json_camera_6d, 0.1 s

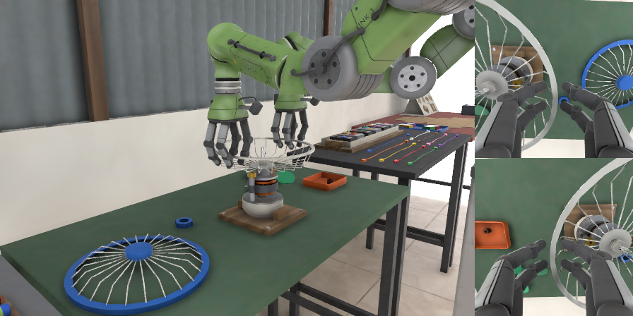R 148 -43 1024, 1 97 23, -66 18 -73, 22, tips 19 -19 146, 18 19 146, -18 19 147, -18 -18 146. L -19 3 843, 2 97 23, -66 19 -73, 22, tips 19 19 146, 18 -19 147, -18 -19 146, -18 19 147. Base. Camera 1143, -1 -97 -23
{"right": {"position": [0.148, -0.043, 1.024], "rotation": [0.747, 0.144, -0.649, -0.664, 0.179, -0.726], "gripper": 0.022, "thumb": [0.019, -0.019, 0.146], "index": [0.018, 0.019, 0.146], "middle": [-0.018, 0.019, 0.147], "ring": [-0.018, -0.018, 0.146]}, "left": {"position": [-0.019, 0.003, 0.843], "rotation": [0.751, 0.143, -0.645, -0.660, 0.185, -0.728], "gripper": 0.022, "thumb": [0.019, 0.019, 0.146], "index": [0.018, -0.019, 0.147], "middle": [-0.018, -0.019, 0.146], "ring": [-0.018, 0.019, 0.147]}, "base": [0.000, 0.000, 0.000]}

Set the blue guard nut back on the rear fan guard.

{"right": {"position": [0.147, -0.063, 1.021], "rotation": [0.747, 0.144, -0.649, -0.664, 0.179, -0.726], "gripper": 0.026, "thumb": [0.019, -0.022, 0.146], "index": [0.018, 0.022, 0.146], "middle": [-0.018, 0.022, 0.146], "ring": [-0.018, -0.022, 0.146]}, "left": {"position": [-0.021, -0.018, 0.839], "rotation": [0.745, 0.143, -0.651, -0.667, 0.184, -0.722], "gripper": 0.026, "thumb": [0.019, 0.022, 0.146], "index": [0.018, -0.022, 0.147], "middle": [-0.018, -0.022, 0.146], "ring": [-0.018, 0.022, 0.147]}, "base": [0.000, 0.000, 0.000]}
